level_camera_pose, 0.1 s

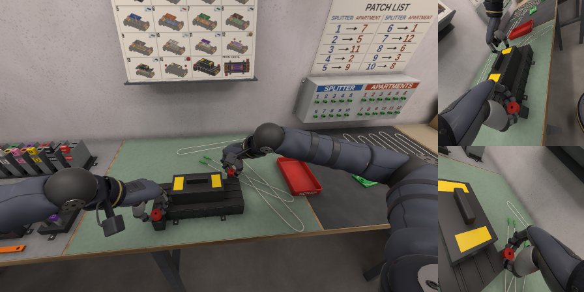R 45 446 420, 0 100 0, -60 0 80, 19, tips 16 31 124, 24 65 125, 6 64 125, -10 40 61, -21 39 55. L -174 446 262, 0 100 -1, -67 0 -74, 19, tips 14 -31 124, 24 -66 125, 6 -65 125, -10 -40 60, -21 -40 54. Base. Head -20 39. Camera 517, 0 62 78, 100 0 0
R511611355500600500440500580019t500500500i500500500m500500500r500500500l500500500 L456612315500600499433500426019t500500500i500500500m500500500r500500500l500500500 B500500500 E500500

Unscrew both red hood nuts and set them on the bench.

R511612355500600500417500555005t500517495i498490497m500493497r500501497l500500499 L457612315499600499462499407005t504483495i499508498m500507498r500500497l500500499
